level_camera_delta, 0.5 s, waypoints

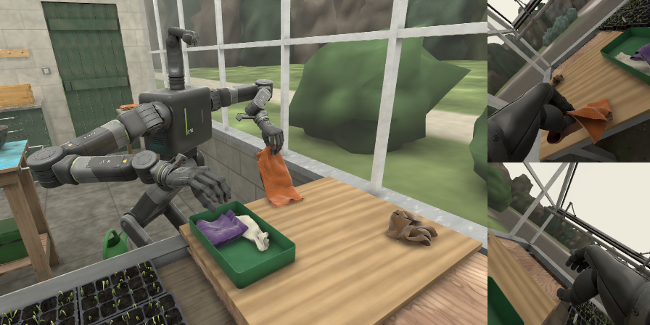R -76 349 642, 62 71 -32, 63 -70 -34, 50, tips 15 15 125, 21 79 125, 4 79 126, -12 80 122, -28 81 110. L 108 413 1185, 12 98 -18, -54 22 81, 0, tips 14 -38 125, 21 -51 126, 4 -48 126, -13 -47 122, -28 -49 109. Base. Camera 1379, -1 36 93, 100 4 0

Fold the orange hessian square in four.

R500500500500499500501t500500500i500500500m500500500r500500500l500500500 L488442519520500514500t501486495i499508497m501504498l500500500 B500500500
